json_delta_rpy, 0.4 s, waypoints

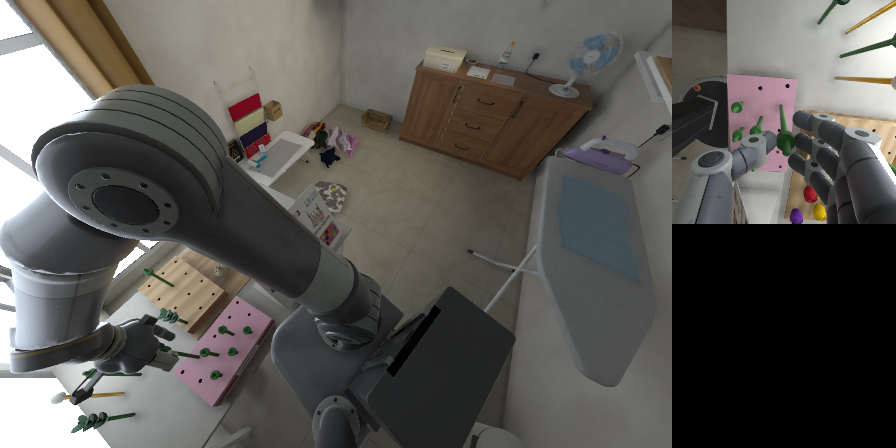R 347 382 1030, 4 2 -100, 95 31 5, 20, tips 0 -21 176, 30 19 177, 0 22 179, -30 17 177. Base. Camera -9 106 1695, 41 -40 -82, -70 -71 0

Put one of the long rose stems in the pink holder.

{"arm": {"position": {"x": -1.5, "y": -0.3, "z": -34.5}, "rotation": {"roll": 0.2, "pitch": -0.3, "yaw": 0.0}, "grip": 0.03, "thumb": {"thumb_x": 0.0, "thumb_y": 3.1, "thumb_z": -1.0}, "index": {"index_x": 0.0, "index_y": -0.4, "index_z": 0.0}, "middle": {"middle_x": 0.0, "middle_y": -4.9, "middle_z": -1.4}, "ring": {"ring_x": 0.0, "ring_y": -0.5, "ring_z": 0.0}}}
